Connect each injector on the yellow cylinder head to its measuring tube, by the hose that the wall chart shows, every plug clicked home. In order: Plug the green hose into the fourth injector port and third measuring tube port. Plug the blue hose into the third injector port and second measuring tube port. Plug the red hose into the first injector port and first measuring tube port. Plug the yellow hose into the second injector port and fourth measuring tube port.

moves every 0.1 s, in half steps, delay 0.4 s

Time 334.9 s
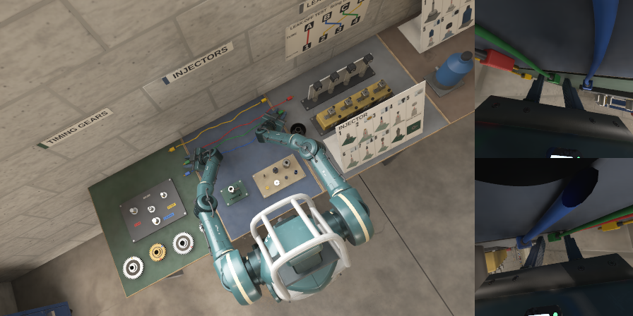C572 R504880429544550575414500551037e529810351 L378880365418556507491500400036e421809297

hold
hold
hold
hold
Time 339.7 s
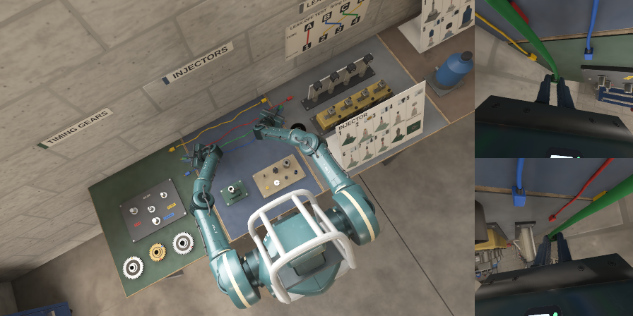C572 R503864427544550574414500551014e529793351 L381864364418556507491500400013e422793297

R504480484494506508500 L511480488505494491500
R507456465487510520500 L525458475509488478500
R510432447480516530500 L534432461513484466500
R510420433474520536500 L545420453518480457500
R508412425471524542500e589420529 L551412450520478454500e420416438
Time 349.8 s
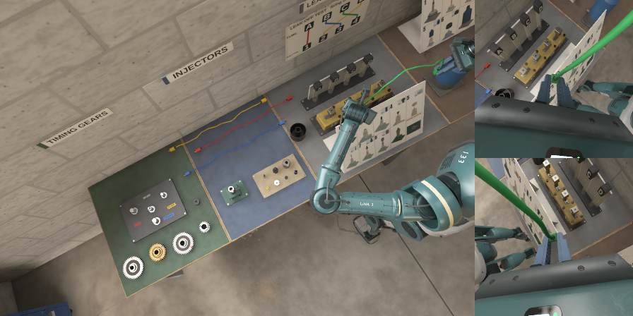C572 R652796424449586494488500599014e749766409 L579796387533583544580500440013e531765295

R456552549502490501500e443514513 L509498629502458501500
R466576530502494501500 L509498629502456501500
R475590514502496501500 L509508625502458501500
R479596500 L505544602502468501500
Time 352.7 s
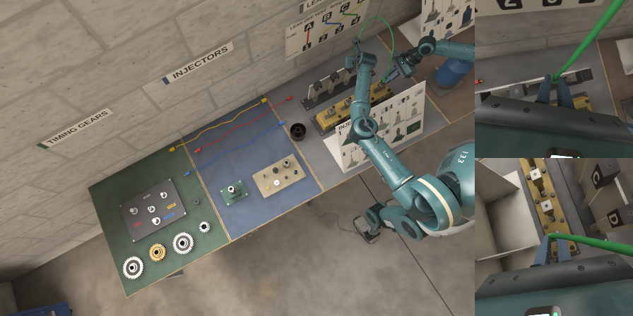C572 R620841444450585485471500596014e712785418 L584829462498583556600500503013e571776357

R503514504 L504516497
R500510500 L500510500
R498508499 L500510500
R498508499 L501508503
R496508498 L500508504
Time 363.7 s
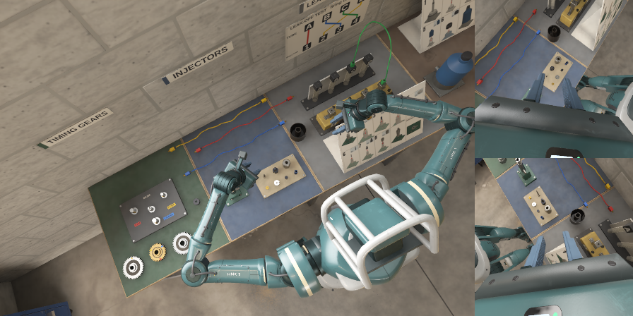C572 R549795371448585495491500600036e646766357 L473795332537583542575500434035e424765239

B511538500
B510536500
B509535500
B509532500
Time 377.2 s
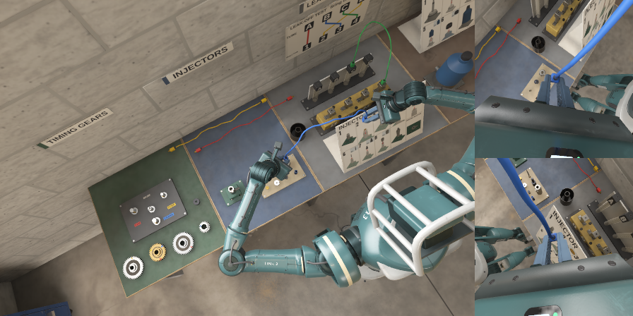C572 R581795379449586500492495600014e678767364 L504797340537583542575500434013e455768248

B502462500
B502461500
B502461500
B502461500
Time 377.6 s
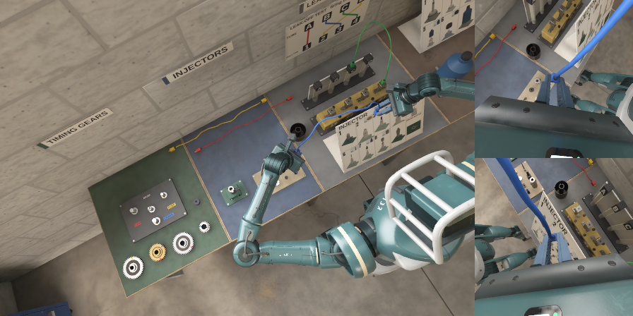C572 R593795386449586500492495600014e689767371 L516797347537583542575500434013e467768254

B502461500
B502462500
B502465500
B502467500
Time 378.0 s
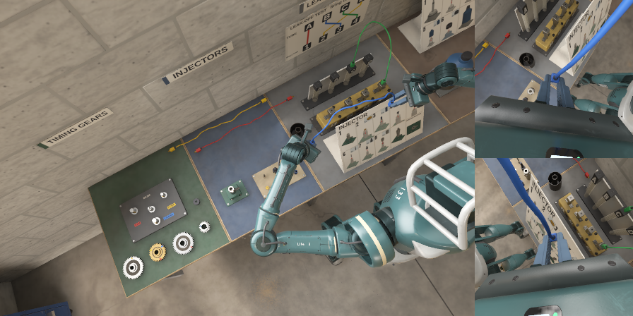C572 R607795394449586500492495600014e703767379 L530797355537583542575500434013e481768262

B501469500
B501472500
B501476500
B501480500
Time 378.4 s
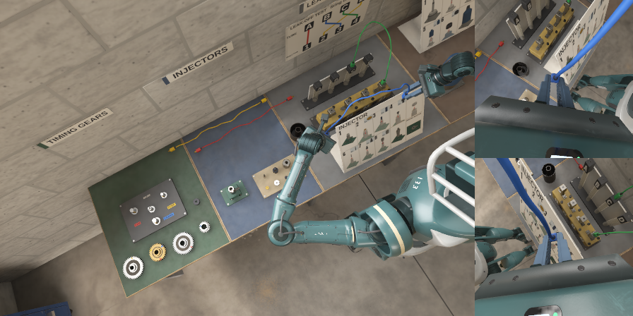C572 R619795401449586500492495600014e717767387 L543797362537583542575500434013e495768270

B501484500
B501488500
B501493500
hold
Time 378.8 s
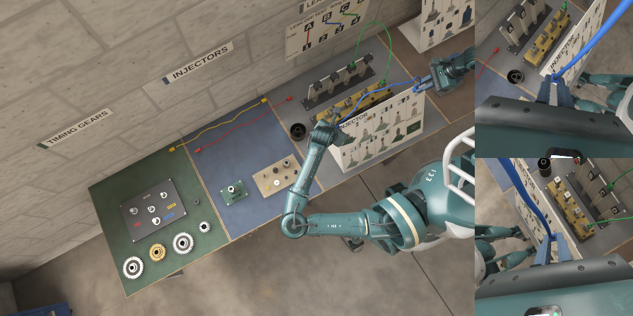C572 R631795407449586500492495600014e728767392 L554797368537583542575500434013e505768276

hold
hold
hold
hold
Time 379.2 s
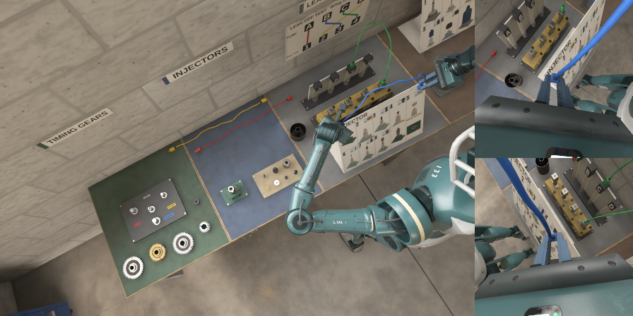C572 R635795409449586500492495600014e732767395 L558797370537583542575500434013e510768279

hold
hold
R485500521500498500500 L504500531500490500500
R469500543500494500500 L508500567500478500500
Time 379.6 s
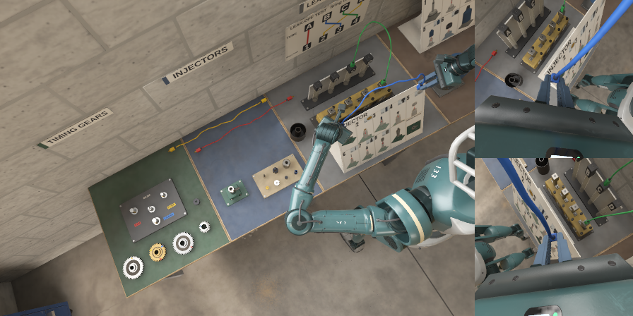C572 R634795409449586500492495600014e732767395 L557797370537583542575500434013e510768279

R455500567498492499500 L512502603500468500500
R446500578500490500500 L512502621500460500500
R440504582500490500500 L515500629500456500500e529482618
R440512582502490501500 L515498632502456501500e539478617
R446532569502492501500 L515498632502456501500e551478616
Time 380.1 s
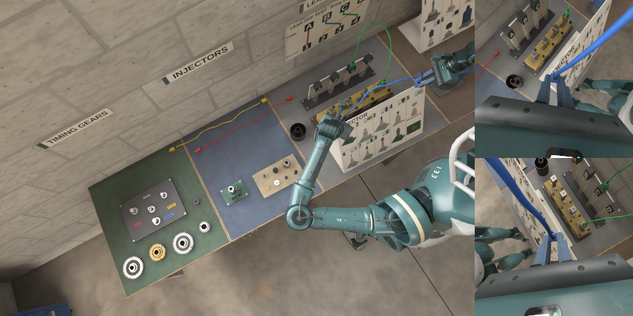C572 R632794412449586499491495599014e728768397 L558797374535583543578500438013e510768285

R457554552502494501500 L514500631500456500500e561480613
R469578529500496500500 L514504631500456500500
R477590513e480534503 L513512624502458501500
R479596502e492536498 L509548597502470501500
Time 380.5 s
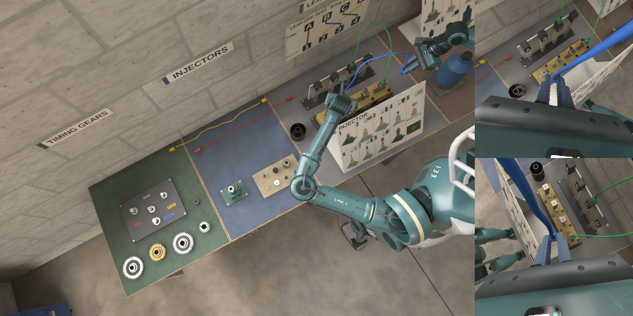C572 R620796430450586494482496598014e713768404 L562797403520583552594499465013e516765308

R479590496501500503500e488532501 L503582569502482501500
R475582492e485536499 L496602547
R474570493e480534499 L494596538
R472558493e475524501 L496580534
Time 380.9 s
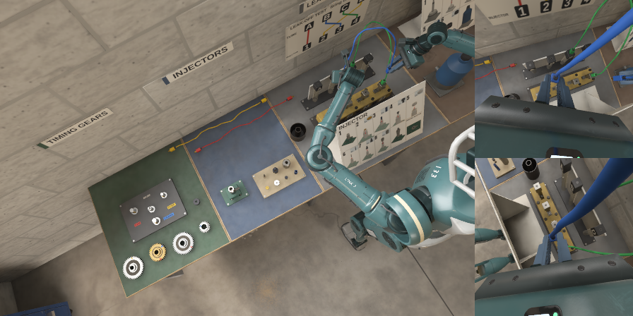C572 R613811438450587493479496598014e705774406 L565798429503584555600499496013e531762332

R474552493 L497570532
R476540494 L496550529
R477532493 L498538526
R479528493 L499530524
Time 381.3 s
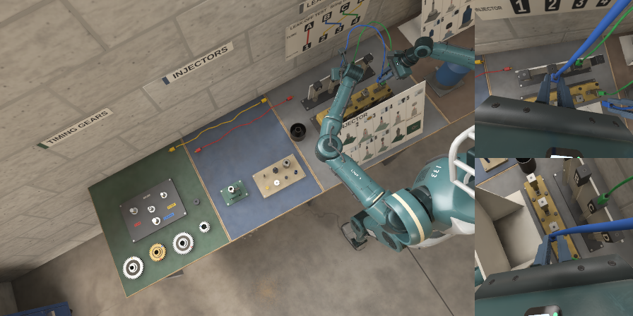C572 R608828437450586493479496598014e701781406 L566816441499583555600499503013e539770340

R479524496 L498526521
R486516497 L500516513
hold
L500500500
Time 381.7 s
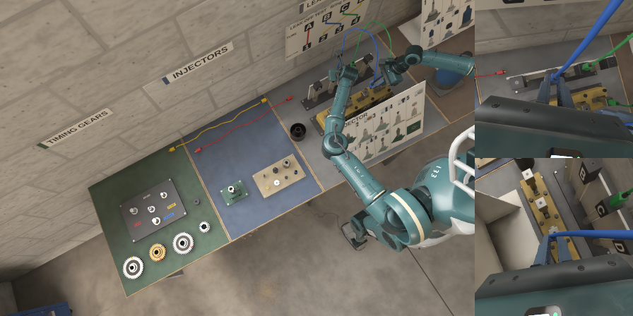C572 R603838436450586493479496598014e697785406 L566828447499583555600499503013e546777344

hold
hold
hold
R504506500497500501500 L501508498502500501500
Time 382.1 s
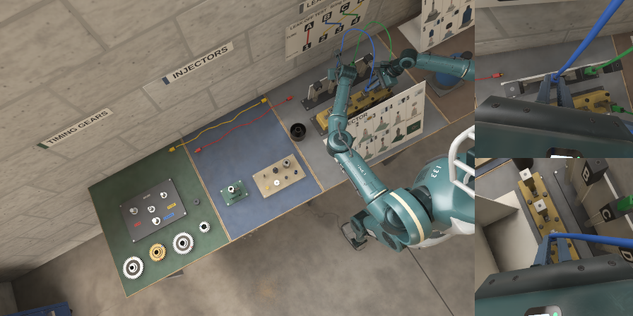C572 R600841435450586493479496598014e694787406 L566831451499583555600499503013e550779347

R506512501 L502516496
R504514502497500501500 L499518497
R500510500 L498512499
R498508499 L499508502
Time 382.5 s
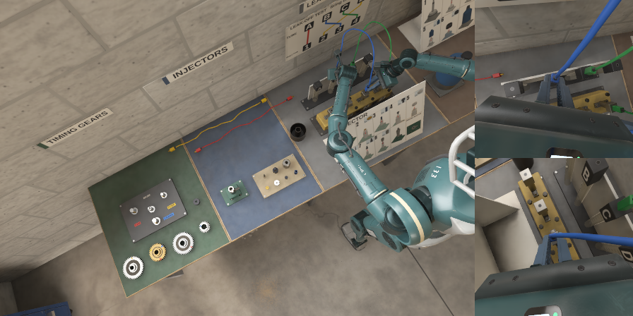C572 R600841435450586493479496598014e694787406 L566832451499583555600499503013e550779347

R496508498 L500508504
R497510501 L500510504
R500512500 L500512500499498502500
R501514498 L500514500
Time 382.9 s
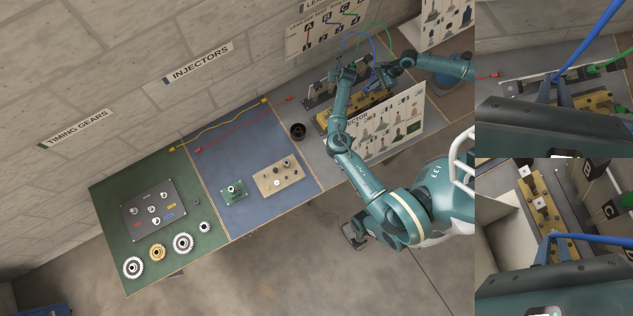C572 R601843435449586492479497598014e694788406 L566835450499583556600500503013e549780346

R500518500 L500518500
L500518500
hold
hold
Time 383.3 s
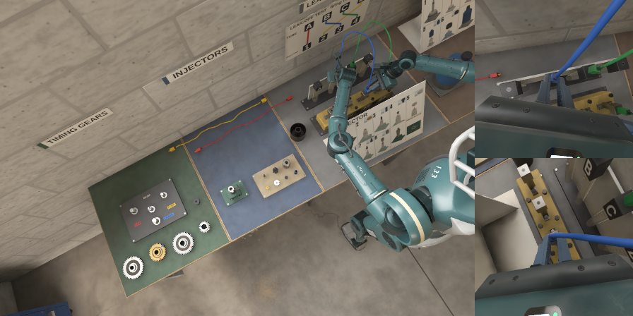C572 R601845435449586492479497598014e694789405 L566836451498583556600500504013e551781346

hold
hold
hold
R500524500500500496500 L500526500494502499500
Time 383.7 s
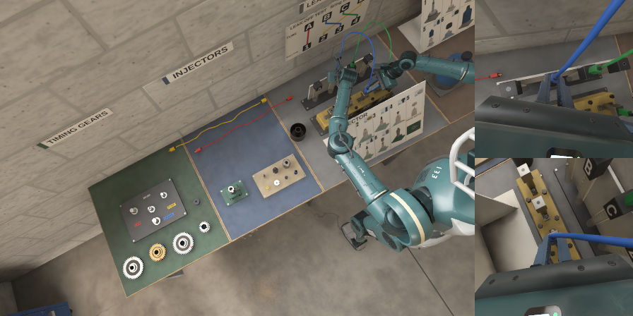C572 R601845435449585492480496598014e694790405 L566836451497582557600500504013e551782346

R500536500499500493500 L500538500491502500500
R500548500500500491500 L500550500489500499500
R500558500499498488500 L500560500487500498500
R500560500 L498560499
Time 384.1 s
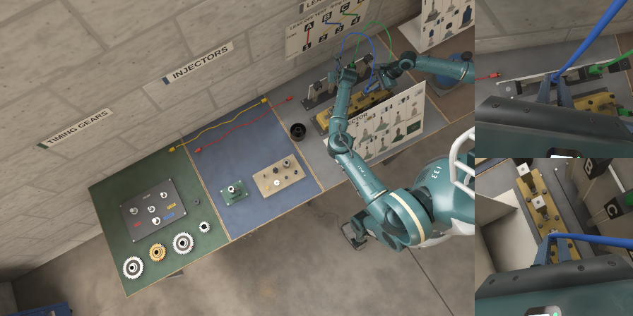C572 R601846435449585492479497598014e694790405 L566836451497582557600500504013e551782346

hold
R500552500497500492500 L498552499
hold
hold
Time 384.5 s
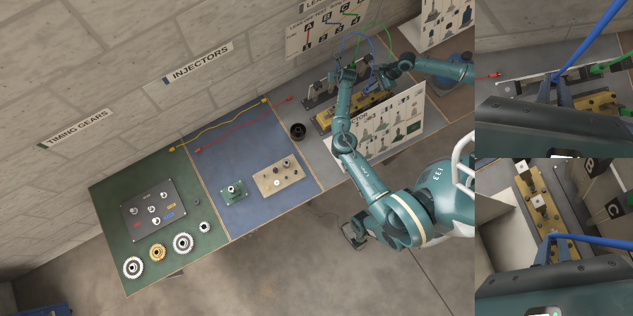C572 R601846435450586494480495598014e692790405 L566837451497583556600501504013e554783348

R500534500498500495500 L500536500492500498500
R500520500496500498500 L498520499496500500500
R500510500496500500500 L498510499498500499500e488492496
R500502500497500501500 L498502499500500500500
R500498500 L498496499
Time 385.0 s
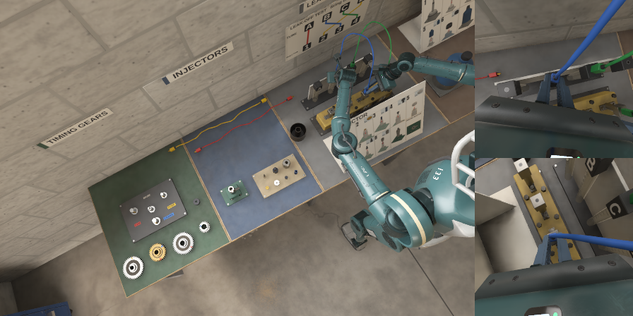C572 R600847435451587493479496598014e691791405 L566838451498583556600500503013e554783348

R500494500499500502500 L500494500
hold
hold
R500498500500500500510 L498498499502500501510
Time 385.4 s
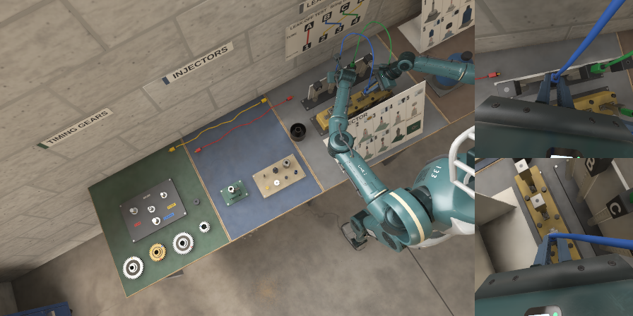C572 R601847435450586492479497598014e693791405 L566838451498583556600500503013e551782347

R500500500500500500522 L498500499500500500522
R501504498 L499504497
hold
hold
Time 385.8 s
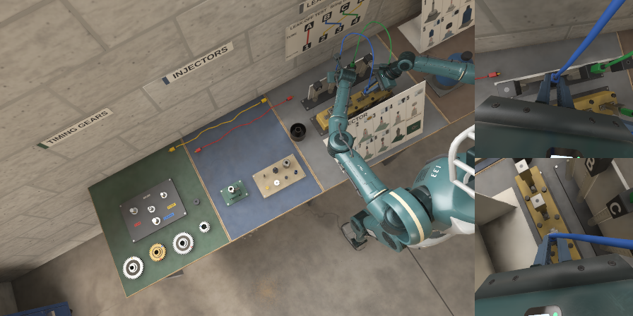C572 R601847435450586491479498598014e693791405 L566838451498583555600500503013e551781347

R504498502 L501498498
R514480503e513482505 L501474485
R526456507 L502446470
R535434507501500498500 L503416454
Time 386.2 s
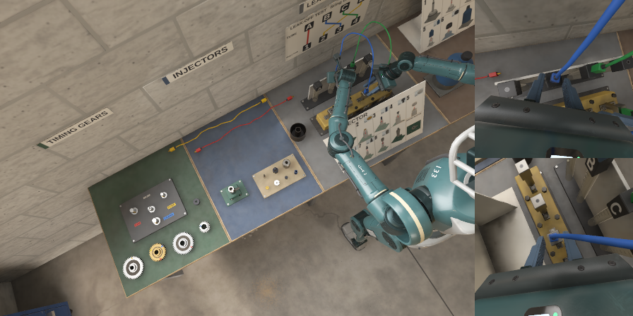C572 R600847435450586491479498598036e693791405 L566838451498583555600500503035e551782347

R540420509 L504398448
R539406511e523478503 L503382454e457436469
R534404508e530458502 L502382461e467438472
R527404505e523446503 L501392451498508499500e464446461
